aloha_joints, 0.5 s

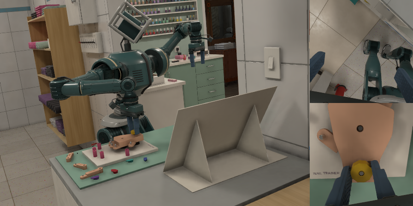R joints 83 88 -85 122 -91 90 -42, 339 -387 83, -1 0 -100, -97 24 1, 31. L joints -9 121 37 124 -51 92 -133, 307 281 279, 0 0 -100, 0 -100 0, 110. Torso joints 383. Base. Camera 1291 -1471 529, -59 78 -22, 81 58 -11
[-0.156, 2.107, 0.641, 2.160, -0.885, 1.609, -2.321, 1.00, 1.455, 1.534, -1.477, 2.132, -1.586, 1.564, -0.730, 0.28, 0.383, 0.000, 0.000, 0.000]

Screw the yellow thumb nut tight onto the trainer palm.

[-0.160, 2.107, 0.638, 2.162, -0.889, 1.604, -2.321, 1.00, 1.399, 1.530, -1.433, 2.132, -1.600, 1.552, 0.408, 0.00, 0.385, 0.000, 0.000, 0.000]
